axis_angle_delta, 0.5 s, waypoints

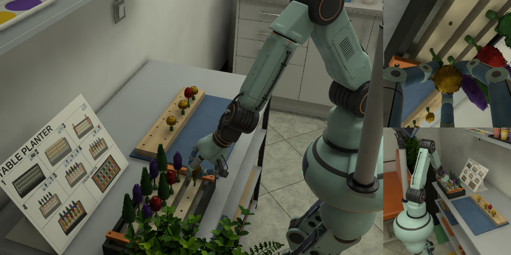R 401 317 132, 51 5 -86, 85 15 51, 27, tips 0 -21 145, 19 11 146, -19 12 146. Base. Camera 80 1215 981, 28 -76 -59, -94 -34 0

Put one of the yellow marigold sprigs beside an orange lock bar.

position: 0.2 -0.1 -0.5; rotation: 0.35 -0.62 0.70 0.1; gripper: 1.3; thumb: 0.0 0.5 -0.2; index: -1.0 -0.5 -0.4; middle: 1.0 -0.4 -0.4
base: 0.0 0.0 0.0
